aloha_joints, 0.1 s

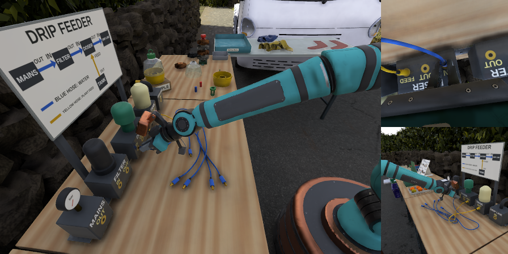R joints 11 18 100 29 9 -32, 963 -166 832, 80 -9 -59, 11 99 0, 13. Camera 760 291 1308, 3 -77 -64, -100 -1 -4
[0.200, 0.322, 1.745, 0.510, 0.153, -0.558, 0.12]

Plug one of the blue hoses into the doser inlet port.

[0.198, 0.340, 1.719, 0.486, 0.155, -0.533, 0.00]
